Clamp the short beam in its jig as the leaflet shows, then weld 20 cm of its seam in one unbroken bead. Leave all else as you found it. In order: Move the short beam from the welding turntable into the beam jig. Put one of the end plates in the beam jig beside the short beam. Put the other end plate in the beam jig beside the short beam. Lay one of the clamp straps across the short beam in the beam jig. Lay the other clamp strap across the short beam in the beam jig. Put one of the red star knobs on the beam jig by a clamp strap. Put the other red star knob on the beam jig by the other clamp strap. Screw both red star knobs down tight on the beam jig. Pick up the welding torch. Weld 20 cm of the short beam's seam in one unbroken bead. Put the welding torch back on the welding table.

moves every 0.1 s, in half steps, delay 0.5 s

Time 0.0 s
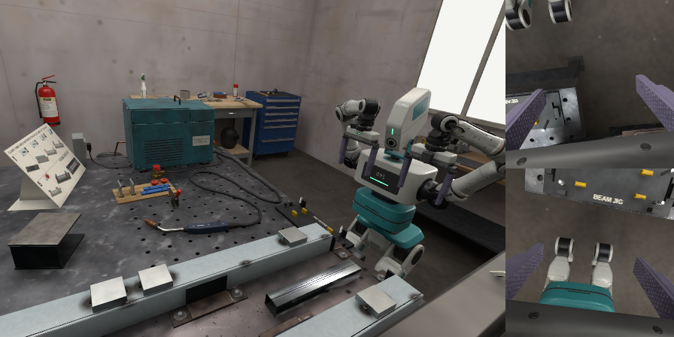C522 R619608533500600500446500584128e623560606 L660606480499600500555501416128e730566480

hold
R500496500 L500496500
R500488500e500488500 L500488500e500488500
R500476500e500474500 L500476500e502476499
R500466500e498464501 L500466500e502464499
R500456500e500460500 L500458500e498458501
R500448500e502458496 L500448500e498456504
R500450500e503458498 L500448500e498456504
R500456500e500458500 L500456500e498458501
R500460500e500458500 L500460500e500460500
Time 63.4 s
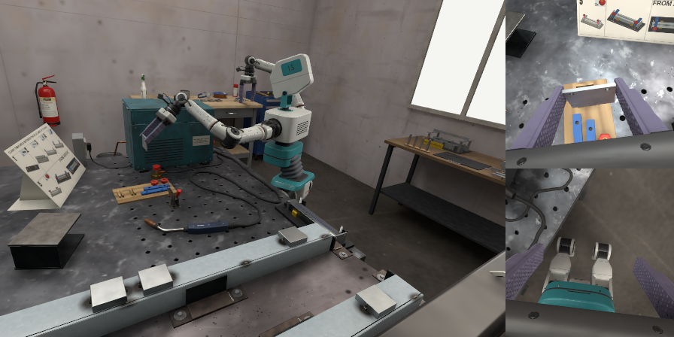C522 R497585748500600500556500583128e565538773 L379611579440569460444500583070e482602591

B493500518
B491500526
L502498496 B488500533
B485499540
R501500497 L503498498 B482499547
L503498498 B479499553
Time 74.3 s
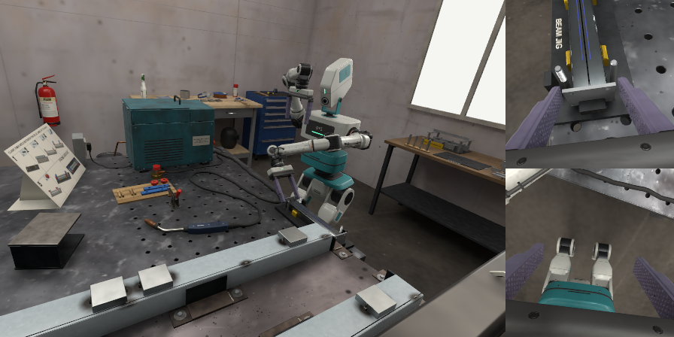C522 R569585639501600500435500576128e562537712 L563666558537569438414500449080e610599595

L501458495500502500500
L503442482503504501500
L506434464505508501500
L512434442508514502500e543452470
L515442424511520503500
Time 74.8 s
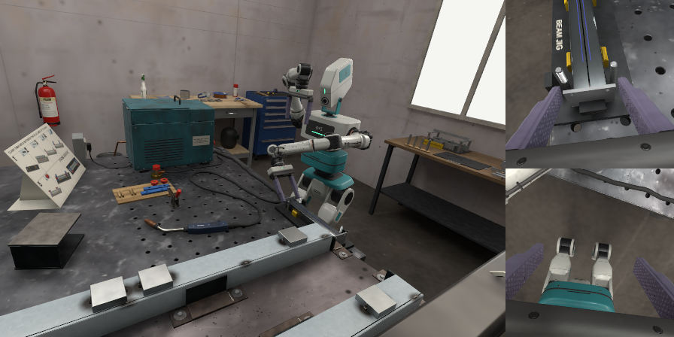C522 R568585639501600500435500576128e562537712 L563663558537569438414500449080e611598595

L520450412509522504500
L523460405508526505500
L523470405506526503500
L523480412505524504500
L518488432502518503500e543492479
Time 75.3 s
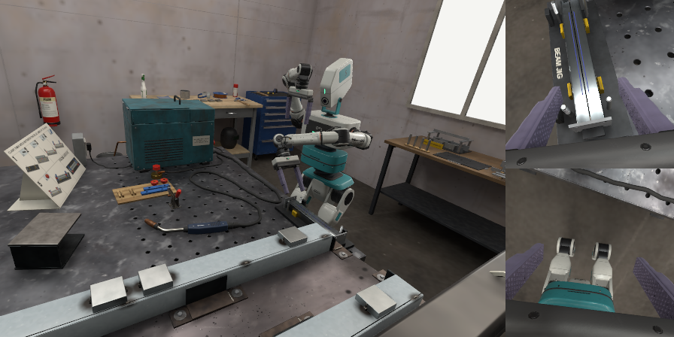C522 R568585639501600500435501576128e562538712 L565646545529573438409501458080e620587588

L513494455499512503500
L506496475498508501500
hold
L502500499
hold
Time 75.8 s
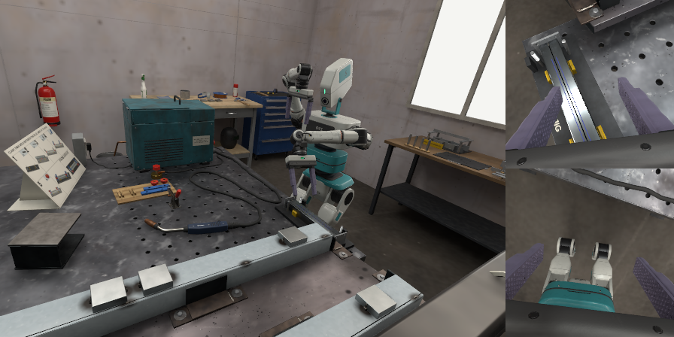C522 R569585639501600500435500576128e562538712 L571639522513578438402500479080e636583579

hold
B501500497
B505500490
B511500479
L496502500 B517500468
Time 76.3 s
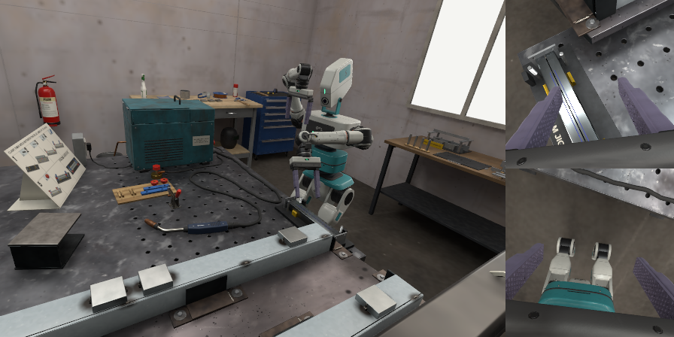C522 R568585639501600500435500576128e562538712 L572639518510577437401499483080e638583578

B522499458
R497500502 L496500500 B526498449
B530498441
L497500502 B534498434
B537498429
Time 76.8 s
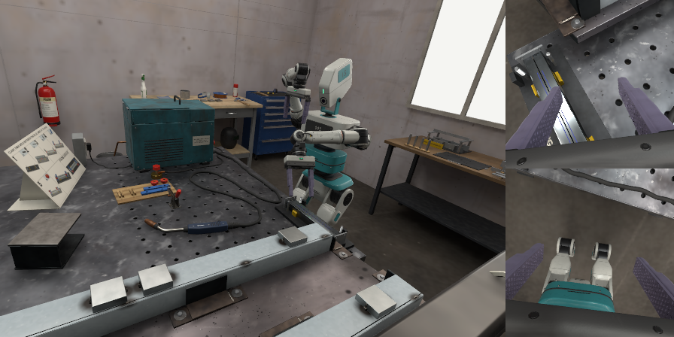C522 R562585641500600500440500580128e560538714 L558638520507577437401499489080e628583575

B538498425
B539497423
B539497423
B539497424
L500500500 B537497426
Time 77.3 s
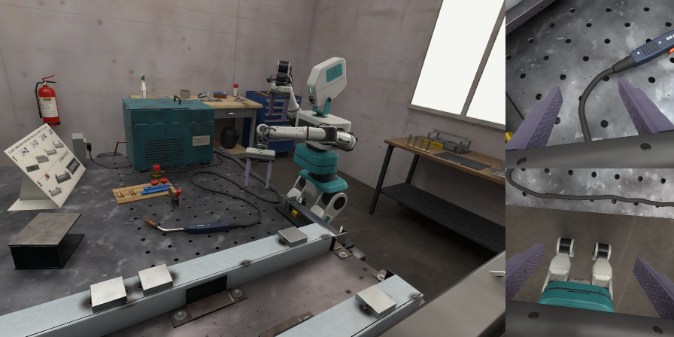C522 R539585650500600500458500591128e553538720 L510639532494577437400499509080e595583572

B535498431
B532498437
B529498443
B525499452
L502498499 B520500461
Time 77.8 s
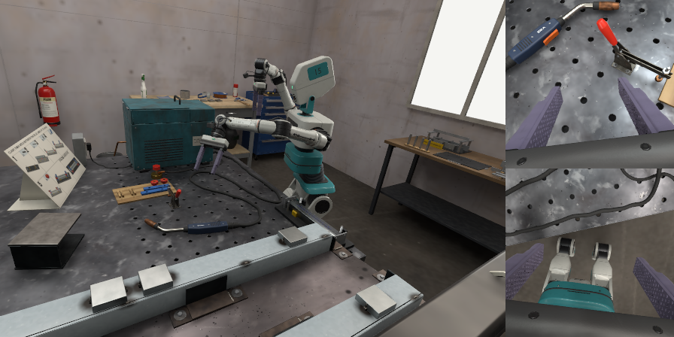C522 R508585672500600500489501599128e543538736 L444639570474577442408500540080e532583583

B514500471
L502498496 B509500482
R502500496 L502498496
R501500497 L502500496
hold
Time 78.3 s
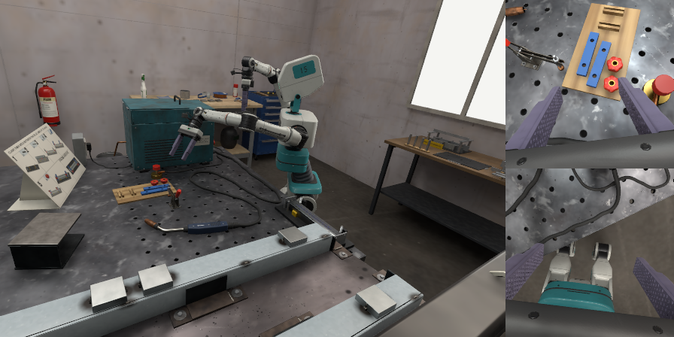C522 R494585690500600499508501600128e540538745 L411639602464577448418500557080e502583596

hold
hold
hold
hold
L496502489500502500460
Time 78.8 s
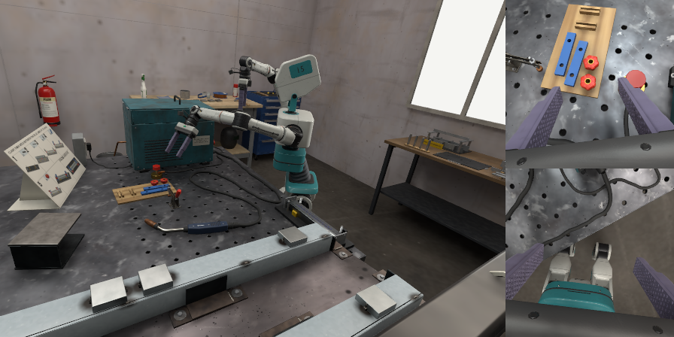C522 R491585693500600500512500599128e540538748 L405639608461577450420499560080e493583600

L489504477500506500460
L480508454499512503460
L472512433499516505500
L466520415497520506500
L466528406495524508476
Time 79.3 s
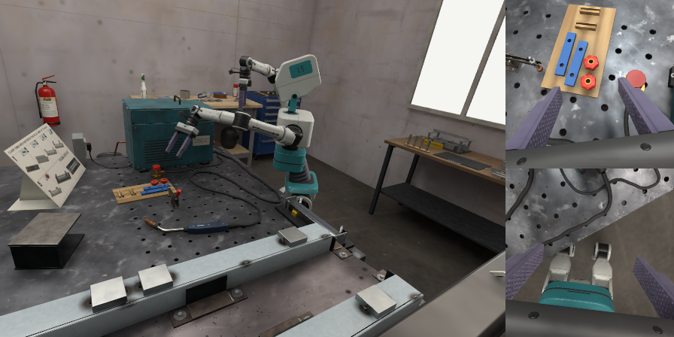C522 R491585694500600500512500599128e540538748 L405639609461577450420499561080e493583600

L470536406492524507500e528520442
L472540410491522508500
L477540421491518508500
L484540433492514507500
L489530453494510506500
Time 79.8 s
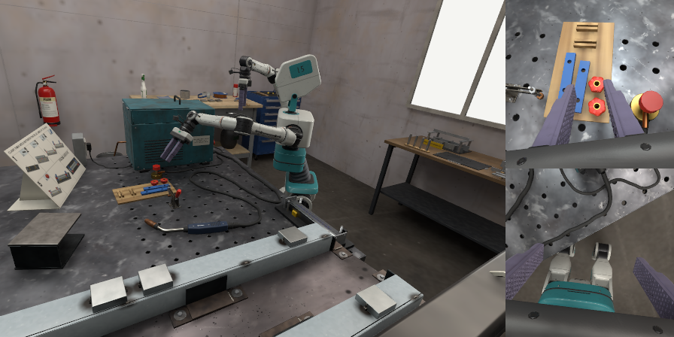C522 R491585694500600499512501599128e540538748 L397643589450574455432498573040e498588586

L494520474498506504500
L497508490
hold
L500500500
hold
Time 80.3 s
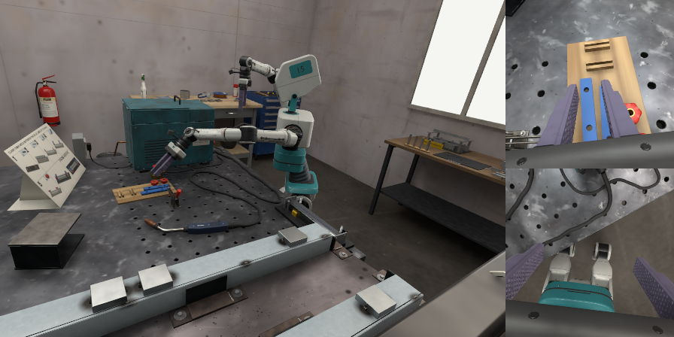C522 R491585694500600499512500599128e540538748 L391653570440568458443500582033e503593578

L500502500
L498510497
L496520493
L491538489
L489552486
L492552486498500501500
L494544490
